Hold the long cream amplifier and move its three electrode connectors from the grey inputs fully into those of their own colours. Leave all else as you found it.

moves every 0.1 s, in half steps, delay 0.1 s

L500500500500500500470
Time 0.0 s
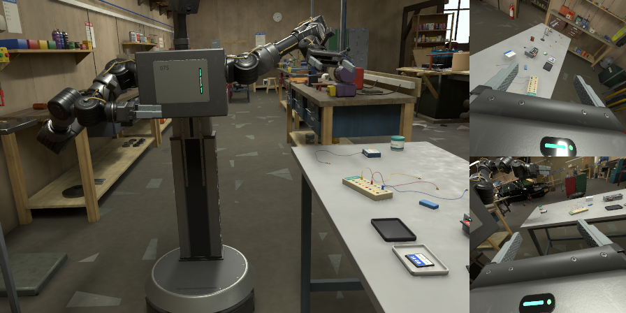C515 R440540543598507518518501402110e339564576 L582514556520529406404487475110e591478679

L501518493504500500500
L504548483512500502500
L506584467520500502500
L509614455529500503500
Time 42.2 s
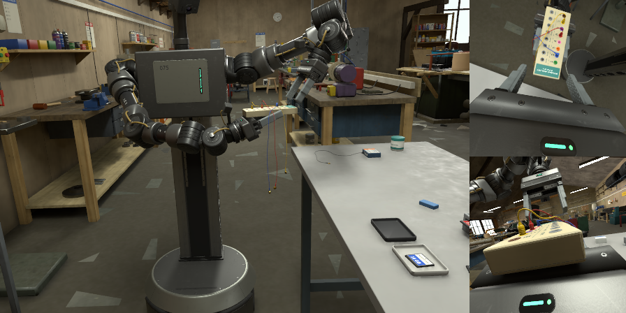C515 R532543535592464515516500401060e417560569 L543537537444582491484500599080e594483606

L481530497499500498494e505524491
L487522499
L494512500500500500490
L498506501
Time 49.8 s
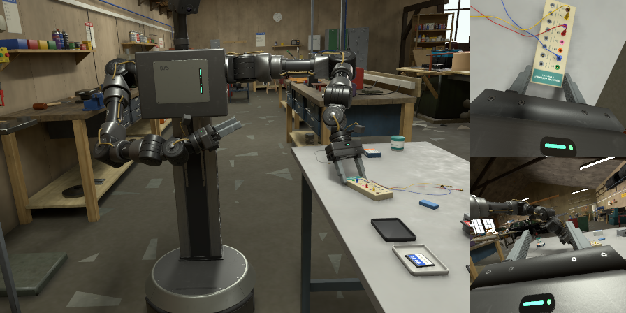C515 R501551542592463515516499401070e386578574 L590599523516582446404499471062e602515612

hold
hold
L495488509
L492472521
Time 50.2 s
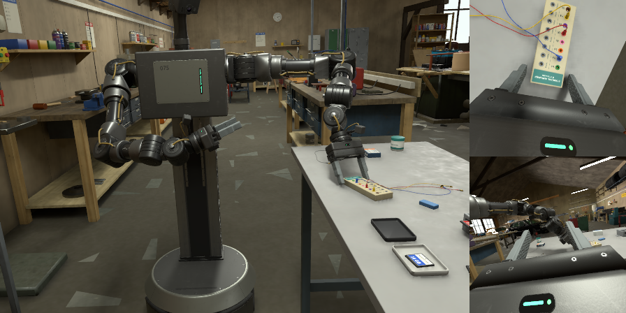C515 R501551542592463515516499401070e386578574 L590600524516583446404499471080e603515613

L488452538
L485436552
L482422555
L481416553
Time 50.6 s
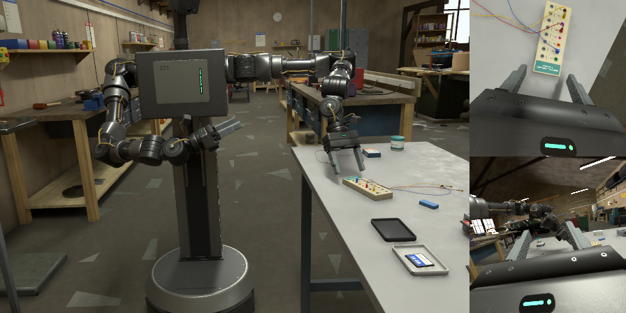C515 R501551542592463515516499401070e386578574 L587591530516583446404499471080e605514620

L484424548
L487438542
L492456532
L493472520
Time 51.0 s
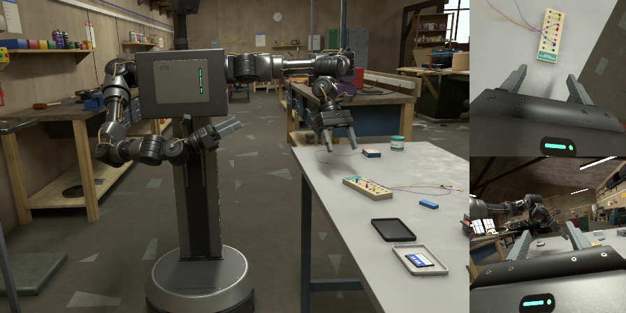C515 R501551542592463515516499401070e386578574 L584575541516582445404499471080e606513630

L496486510
hold
hold
hold
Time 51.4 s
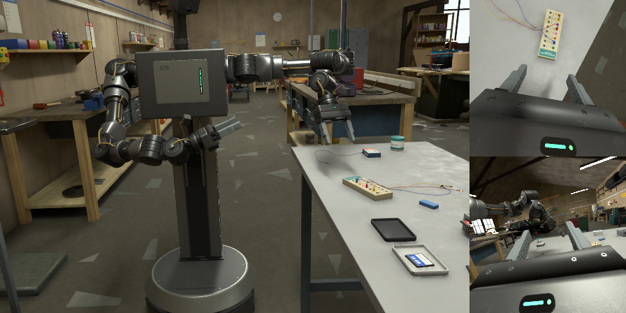C515 R501551542592463515516499401070e386578574 L583572543516583446404499471080e606513630

hold
hold
hold
hold
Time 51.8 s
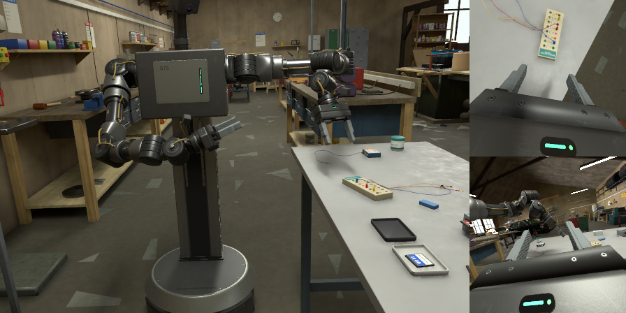C515 R501551542592463515516499401070e386578574 L583572543516583446404499471080e606513630

hold
hold
hold
hold
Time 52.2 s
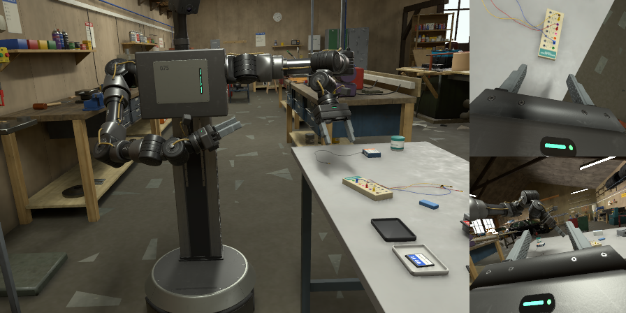C515 R501551542592463515516499401070e386578574 L583572543516583446404499471080e606513630

hold
hold
hold
hold
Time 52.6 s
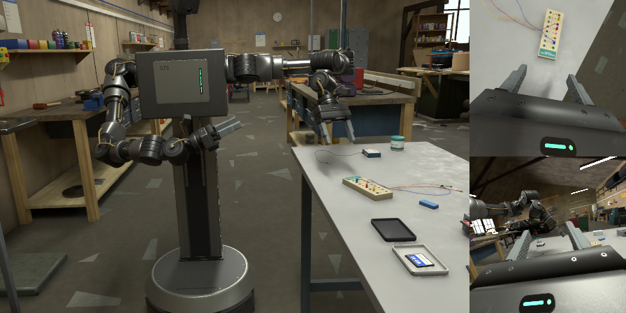C515 R501551542592463515516499401070e386578574 L583572543516583446404499471080e606513630

hold
hold
hold
hold
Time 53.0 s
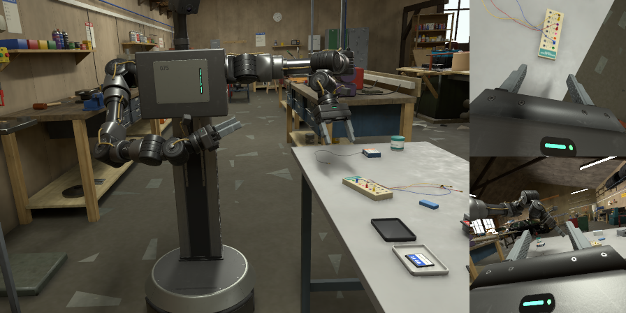C515 R501551542592463515516499401070e386578574 L583572543516583446404499471080e606513630

hold
hold
hold
hold
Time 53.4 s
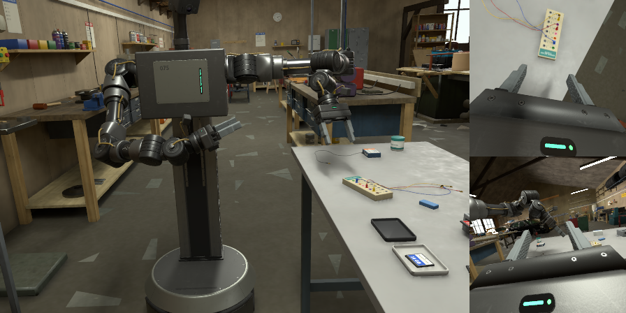C515 R501551542592463515516499401070e386578574 L583572543516583446404499471080e606513630

done
